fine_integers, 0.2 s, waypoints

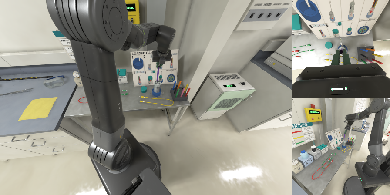R 260 -522 273, 27 -20 -94, -60 -80 0, 10. Base. Camera -114 -54 664, 46 -43 -78, -68 -73 0
26038,-52152,27294,28404,-9464,4939,1041,0,0,0

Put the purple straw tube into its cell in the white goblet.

26106,-52053,26826,28393,-9447,4945,0,15,2,0
